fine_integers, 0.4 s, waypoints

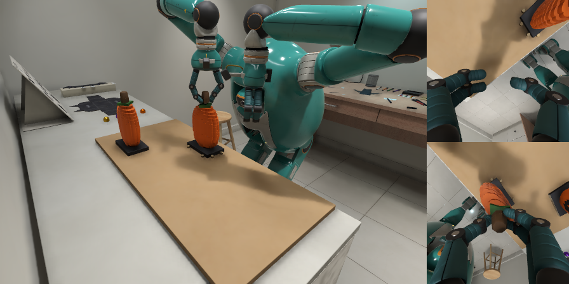R 398 44 1001, 0 0 -100, 82 -57 0, 16, tips 0 -17 145, 12 17 146, -12 16 146. L 394 233 984, 1 0 -100, -71 -71 -1, 36, tips 0 28 130, 12 -26 131, -12 -26 131. Base. Camera 853 632 1206, -57 -69 -44, -77 63 1
39844,4391,100086,27831,14558,75,1617,0,-1674,14490,1151,1717,14625,-1151,1589,14649,39391,23297,98384,-28992,12039,-120,3630,0,2771,12951,1152,-2568,13057,-1151,-2571,13065,0,0,0

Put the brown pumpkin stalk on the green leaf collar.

39844,4391,99886,30816,6229,0,135,0,-278,13943,1152,507,14214,-1151,494,14283,39406,23309,98386,-28990,12039,-122,3614,0,2745,12956,1152,-2560,13046,-1152,-2581,13057,-17,-10,-1
